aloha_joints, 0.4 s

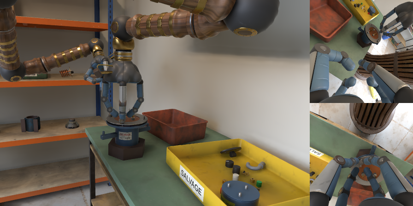R joints 32 80 -104 136 73 -88 44, 405 -32 178, 0 0 -100, 47 88 0, 28, tips 0 -23 179, 23 0 178, 0 24 179, -23 0 179. L joints 87 47 -81 113 101 -99 111, 499 291 219, -11 -76 -65, -10 -64 76, 14, tips 0 0 178, 34 0 132, 0 -34 132, -34 0 132. Torso joints 397. Base. Camera 16 -762 401, 57 79 -22, 82 -58 4
[1.524, 0.821, -1.415, 1.977, 1.766, -1.730, 1.929, 0.07, 0.000, 0.000, 0.178, 0.034, 0.000, 0.132, 0.000, -0.034, 0.132, -0.034, 0.000, 0.132, 0.566, 1.402, -1.808, 2.380, 1.282, -1.528, 0.760, 0.14, 0.000, -0.023, 0.179, 0.023, 0.000, 0.178, 0.000, 0.024, 0.179, -0.023, 0.000, 0.179, 0.397, 0.000, 0.000, 0.000]

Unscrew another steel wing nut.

[1.524, 0.820, -1.415, 1.976, 1.766, -1.730, 1.929, 0.07, 0.000, -0.001, 0.178, 0.034, 0.000, 0.132, 0.000, -0.034, 0.132, -0.034, 0.000, 0.133, 0.590, 1.302, -1.763, 2.381, 1.245, -1.629, 1.528, 0.14, 0.000, -0.023, 0.179, 0.023, 0.000, 0.178, 0.000, 0.024, 0.179, -0.024, 0.000, 0.179, 0.397, 0.000, 0.000, 0.000]
